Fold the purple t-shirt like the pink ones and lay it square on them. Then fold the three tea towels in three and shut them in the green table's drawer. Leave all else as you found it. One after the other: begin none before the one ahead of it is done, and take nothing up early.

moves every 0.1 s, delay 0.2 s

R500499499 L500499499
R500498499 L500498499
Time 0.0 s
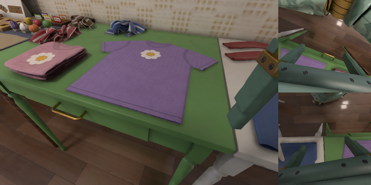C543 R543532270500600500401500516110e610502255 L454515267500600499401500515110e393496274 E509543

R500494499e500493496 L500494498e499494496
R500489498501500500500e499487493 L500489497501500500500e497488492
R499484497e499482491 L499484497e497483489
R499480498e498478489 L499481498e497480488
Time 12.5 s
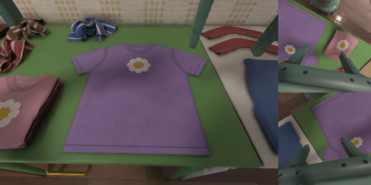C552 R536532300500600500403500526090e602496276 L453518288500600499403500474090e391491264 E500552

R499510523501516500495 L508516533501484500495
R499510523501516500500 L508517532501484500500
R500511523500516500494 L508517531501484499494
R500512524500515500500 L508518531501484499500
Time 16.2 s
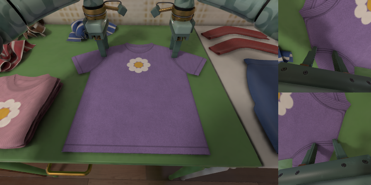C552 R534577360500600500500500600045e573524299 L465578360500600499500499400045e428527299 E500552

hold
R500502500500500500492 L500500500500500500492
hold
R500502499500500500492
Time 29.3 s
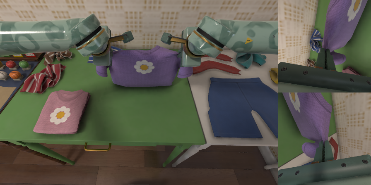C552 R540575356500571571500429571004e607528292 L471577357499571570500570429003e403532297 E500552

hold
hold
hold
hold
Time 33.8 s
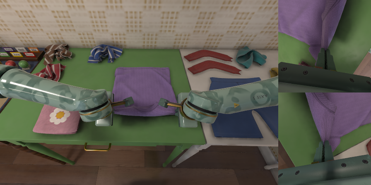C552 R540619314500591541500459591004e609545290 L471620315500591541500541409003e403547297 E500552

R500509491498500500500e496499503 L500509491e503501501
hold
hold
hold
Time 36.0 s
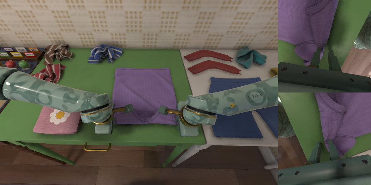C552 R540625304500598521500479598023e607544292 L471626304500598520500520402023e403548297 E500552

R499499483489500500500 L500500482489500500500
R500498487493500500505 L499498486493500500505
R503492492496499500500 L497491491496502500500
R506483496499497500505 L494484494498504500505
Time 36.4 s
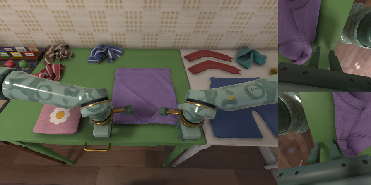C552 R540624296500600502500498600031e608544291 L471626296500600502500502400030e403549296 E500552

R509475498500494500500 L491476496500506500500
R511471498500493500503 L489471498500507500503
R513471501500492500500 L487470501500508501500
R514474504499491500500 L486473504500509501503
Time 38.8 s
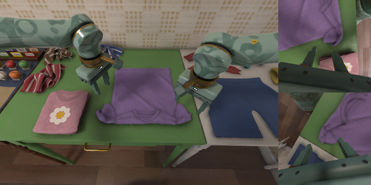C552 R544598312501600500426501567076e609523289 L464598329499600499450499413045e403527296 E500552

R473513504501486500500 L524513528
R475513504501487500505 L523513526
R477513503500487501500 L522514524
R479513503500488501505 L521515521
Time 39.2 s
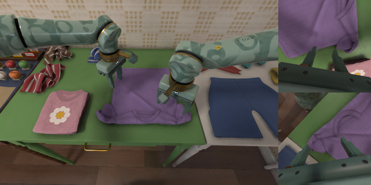C552 R531605314501600500413501549090e597526298 L475604343500600498450498413045e418532303 E500552

R481514503500489500500 L520515519
R483515503500489500504 L519516517
R484515503500489500500 L518517516
R484516503501490501503 L518518516
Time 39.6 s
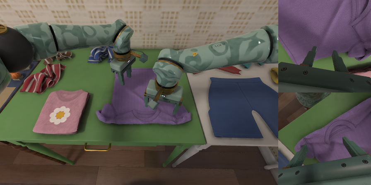C552 R520612316501600499404501530104e587529302 L485612354499600499450499413045e432537306 E500552

R485516503501490501500 L518518515
R487516502500490500500 L517518514
R489514502500492500500 L514517511
R491513502500494500500 L512517509
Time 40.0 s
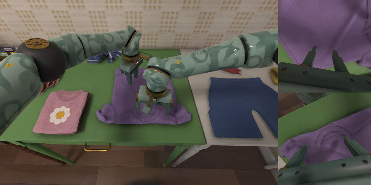C552 R513619317500600500401500514107e579534305 L492619360499600499450499413045e448544306 E500552

R492513502501494500503 L509512505500499499500
R493516501500493500500 L505506501
R494513501500494500500 L501501500501500500500
R497506501
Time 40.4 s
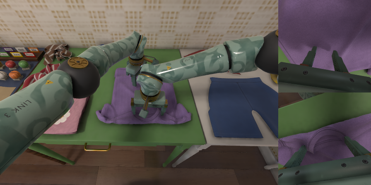C552 R509626318501600500400501503110e574538306 L497625364500600499451499413045e466552301 E500552

R499501500 Le504501499
hold
hold
hold
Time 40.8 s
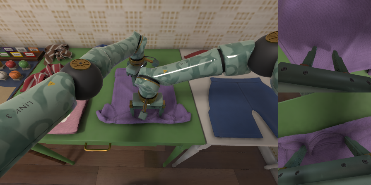C552 R508628319501600500400501500110e571540306 L497626364500600500450500413045e468553300 E500552

hold
R500500499 L499500495500494500500
R500500499500500501500 L498501490500488500500e459491516
R499501499 L496502489500487500500
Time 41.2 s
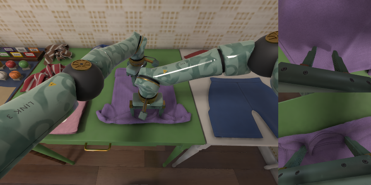C552 R508628319500600500400500500110e571540306 L497626364500600500451500413045e469553300 E500552

L497503490500488500500
L499503493500491500500
R500501499 L500505495500494500500
L500507497500496500500
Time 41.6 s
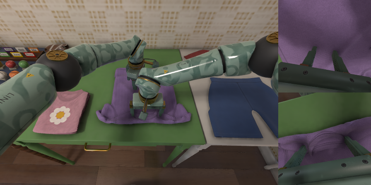C552 R508629319500600500400500500110e572540306 L496627359500600500468500405045e455550304 E500552

R500501500 L500507499500497500500
L500505499
R500501499 L500502499
hold
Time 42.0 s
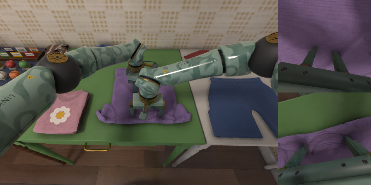C552 R508629319500600500400500500110e572541306 L496630358500600500474500403045e454552304 E500552

hold
R500501498 L500501499
R500501497 L500502500
R500501496 L500502500
R500501495
R500501493
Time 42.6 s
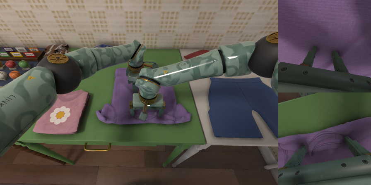C552 R508629318500600500400500500110e572541306 L496631358500600500474500403045e454552304 E500552

R500501491
R500501489
R500501488
R501501486500500500500
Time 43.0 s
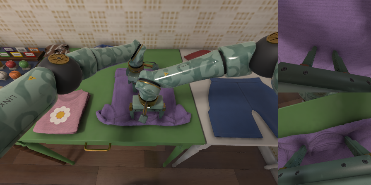C552 R508629316500600500400500500110e572540306 L496631359500600500474500403045e455552304 E500552

R501501484
R501501483
R500501481
R500501479
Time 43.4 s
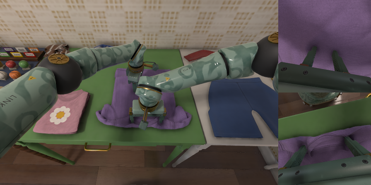C552 R508629311499600500400499500110e573540306 L496631358500600500474500403045e455552304 E500552

R500501477
R501501476
R501501477
R500501485
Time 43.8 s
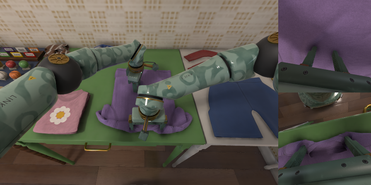C552 R508629302499600501400499500110e573540306 L496631358500600500474500403045e455552304 E500552

R500500494
hold
hold
hold
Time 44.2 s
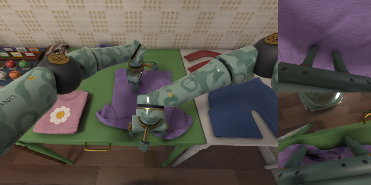C552 R508629296500600500400500500110e572541306 L496631359500600500474500403045e455552304 E500552

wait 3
R500501493
R500501487
R500500485
R500500487
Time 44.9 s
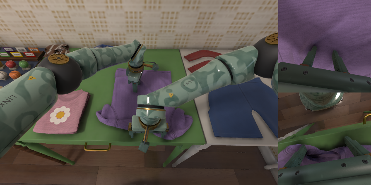C552 R508629294500600500400500500110e572541306 L496631358500600500474500403045e455552304 E500552

R500500488
R500499490
R500496491
R500491492
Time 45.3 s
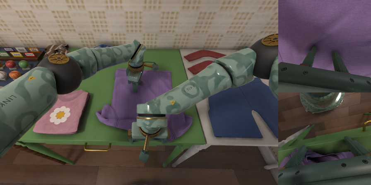C552 R508629288500600500400500500110e571542306 L496631358500600500474500403045e455552304 E500552

R500485494
R500481497500500500497
R498480507
R497481517500500500492
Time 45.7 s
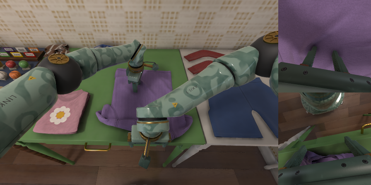C552 R508625285499600500400499500110e571540307 L496631358500600500474500403045e455552304 E500552

R496480530
R495481538
R496488526
R499496508
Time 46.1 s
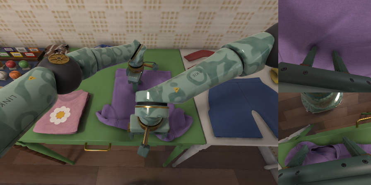C552 R507616292499600500400499500100e573533306 L496631359500600500474500403045e455552304 E500552

hold
R500500500
hold
hold
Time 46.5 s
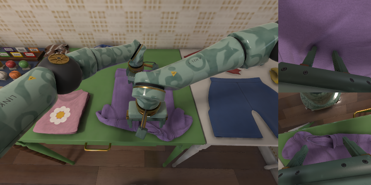C552 R506613299499600500400499500100e573530306 L496631359500600500474500403045e455552304 E500552

R500501500
hold
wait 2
R491510510495500500460
R483519520490500500460
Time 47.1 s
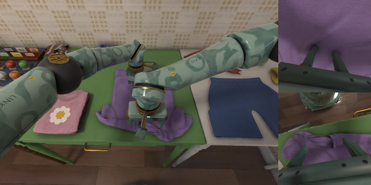C552 R506614299499600500400499500100e573531306 L496631358500600500474500403045e455552304 E500552

R484520520490500500460
R489517516493500500477
R494514510496500500500
R497512506497500500500
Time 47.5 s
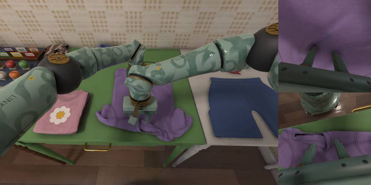C552 R500621306500599488400500500039e568537307 L496631358500600500474500403045e455552304 E500552

R499511504
R499510504499500500500
R499508503499500500497
R499505501
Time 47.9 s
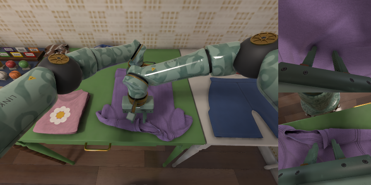C552 R499626309500599484400500500038e564542307 L496631358500600500474500403045e455552304 E500552

R500502500
hold
hold
R500500500
R500500500500500500490
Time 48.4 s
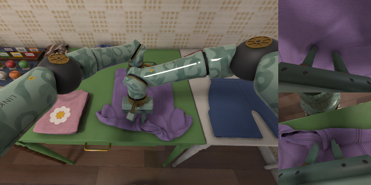C552 R499628310500599483400500500035e564543307 L496631358500600500474500403045e455552304 E500552

R500500500500500500490
hold
hold
R500500500500500500492
hold
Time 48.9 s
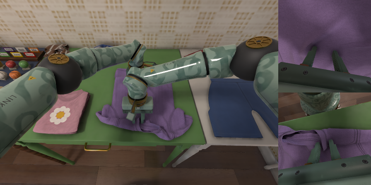C552 R499628310500599483400500500025e564544307 L496631358500600500474500403045e455552304 E500552

R500500500500500500491
hold
R500500500500500500495
hold
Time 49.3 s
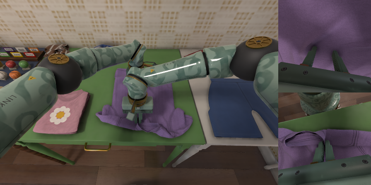C552 R499628310500599483400500500007e564544307 L496631358500600500474500403045e455552304 E500552

hold
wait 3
R500489497502500500500
R499478494504500500500
R498475492504500500500
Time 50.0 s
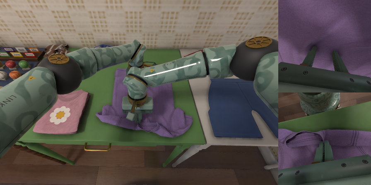C552 R499628310500599483400500500003e564544307 L496631358500600500474500403045e455552304 E500552

R497475491504500500500
R497473491505500500500
R496472489505500500500e501483499
R496472487505500500500
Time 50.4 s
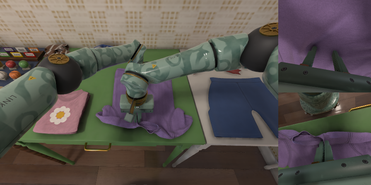C552 R498618307500599489400500500003e565536307 L496631358500600500474500403045e455552304 E500552

R495474486504500500500
R495480485504500500500
R495486486503500500500
R496496485502500500500
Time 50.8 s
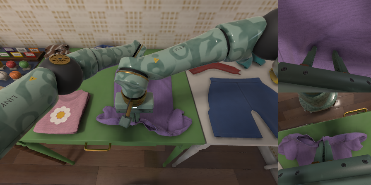C552 R496607302499600497400499500003e565528307 L496631359500600500474500403045e455553304 E500552

R497506483501499500500
R497515482501499500500
R497520482
R498522484500500500500 L499502501
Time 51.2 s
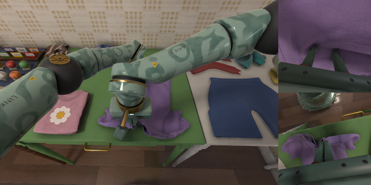C552 R494605296499600502400499500003e562526307 L496631358500600499474499403045e455553304 E500552

R498524485
R499524486
R500523488
R500524490
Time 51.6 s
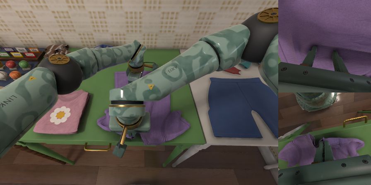C552 R493614290499600504400499500003e558532307 L496631358500600499474499404045e455553304 E500552

R500524491
R500515494
R500505496
hold
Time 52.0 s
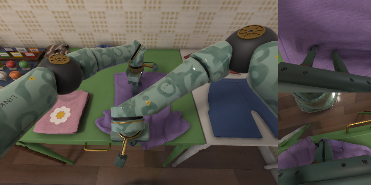C552 R493624287499600504400499500003e556539307 L496631358500600499474499404045e455553304 E500552

hold
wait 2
R500501498499500500513
R500501500499500500521
hold
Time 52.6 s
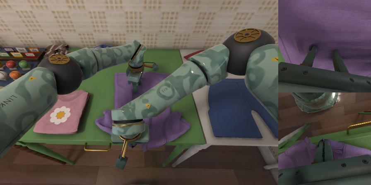C552 R493626286499600504400499500003e555539307 L496631358500600500474500403045e455553304 E500552

R500499502499500500503 L499501500
R500494501 L499495500
R500488501 L500488500
R500483500 L500480500
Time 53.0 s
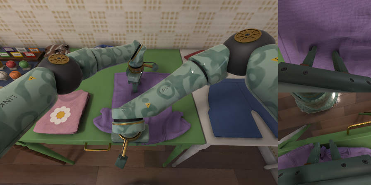C552 R493625287499600503400499500027e556540307 L496631358500600500474500403045e454553304 E500552

R501479499500500500504 L499476499
R507479501 L493476496500502500500
R515481504500500499504 L486477493500506500500
R527483507499500499500 L476478489500510500500
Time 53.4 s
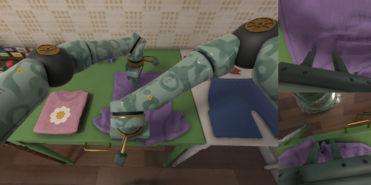C552 R494617287499600503400499500031e557535307 L496622358500600500473500404045e451548305 E500552

R537482510498500500503e543487496 L467479485500513500500
R545482512e553487492 L461479481499516500500
R548483513499500500500 L458480479499518501500
R549484513499500499500 L459480479500518501500
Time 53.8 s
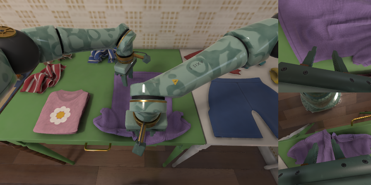C552 R507609291499600502400499500038e570528306 L484613353500600501458501409045e435539307 E500552

R546485513499500499504 L462481480500518500500
R543487513 L466483482499517500500
R542487513 L469484483499517501500
R541488513 L472485483499517501500
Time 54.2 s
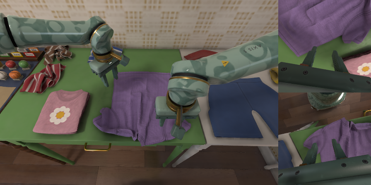C552 R528602297499600501400499500042e594521299 L467604344500600501435501424045e414530302 E500552

R540488512499500499503 L472485482499517501500
R539489513 L473485483500517501500
R540489514 L474486483500517500500
R541490515 L475487482499518500500
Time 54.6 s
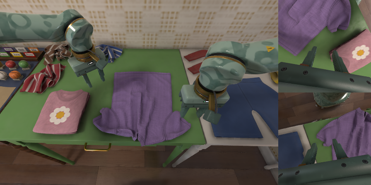C552 R545597303499600500400499500045e610518287 L455597336500600500418500443045e401524295 E500552

R538491514 L478488483499517501500
R524495509 L487493490500511501500
L495498497
hold
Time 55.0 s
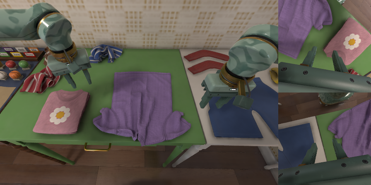C552 R561593309499600500400499500045e622517275 L445592329500600500407500464045e390520287 E500552

hold
R496506498 L506507492500507500500
R492514497 L512514484500515500500
R490518497 L513518482500517500500
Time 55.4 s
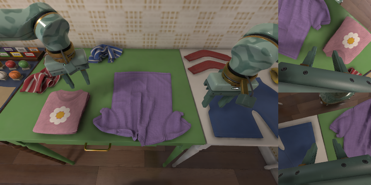C552 R562593309500600500400500500045e623517274 L445592329500600500406500467045e389520286 E500552

R490518498500500501497 L511519484500515500497
R490519497 L510520484500512500500
R490520497 L509520485500510500497
R490521498 L507521485500507500500
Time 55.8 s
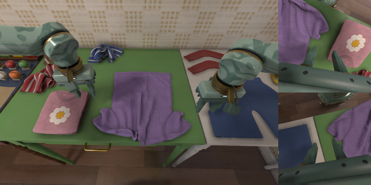C552 R558601308499600500400499500042e620520278 L450600321500600500400500490042e390522287 E500552

R490521498501500500497 L506522486500504500496
R490522499 L505523487500502500500
R490523499500500500497 L504523489500501500495
R490525499 L503525489500500500500
